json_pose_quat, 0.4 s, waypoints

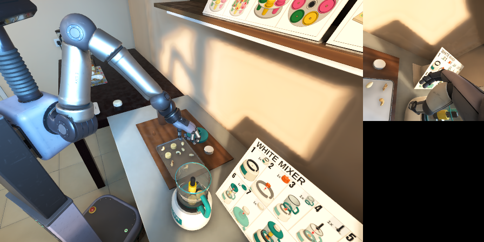R 282 -468 221, 0 0 -100, 20 -98 0, 43, tips 13 12 105, 20 67 106, 6 67 106, -8 34 55. Base. Camera -191 -677 726, 70 35 -62, 44 -90 -1
{"arm": {"position": [0.282, -0.468, 0.221], "rotation": [0.000, -0.995, -0.099, -0.001], "gripper": 0.043, "thumb": [0.013, 0.012, 0.105], "index": [0.020, 0.067, 0.106], "middle": [0.006, 0.067, 0.106], "ring": [-0.008, 0.034, 0.055]}, "base": [0.000, 0.000, 0.000]}

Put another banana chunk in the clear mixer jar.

{"arm": {"position": [0.304, -0.416, 0.188], "rotation": [0.001, -0.940, -0.342, -0.001], "index": [0.020, 0.067, 0.105], "middle": [0.006, 0.068, 0.105], "ring": [-0.008, 0.034, 0.056]}, "base": [0.000, 0.000, 0.001]}
